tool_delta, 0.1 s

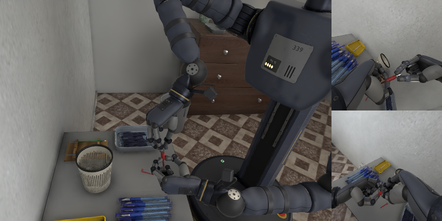R 39 462 478, 10 98 -19, -88 -1 -47, 0, tips 15 39 125, 24 54 126, 6 54 126, -10 41 60, -22 40 54. L 38 507 477, -48 -7 87, 88 -8 48, 0, tips 18 -35 106, 19 -55 108, 6 -44 64, -10 -42 58, -21 -41 52. Camera 1263, 6 58 81, 99 -10 0

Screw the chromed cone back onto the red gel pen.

R500498501500498554501t500507498i499496499m500497499r500500500l500500501 L500500500500500500501t501496499i501504498m500500500r500500500l500500500
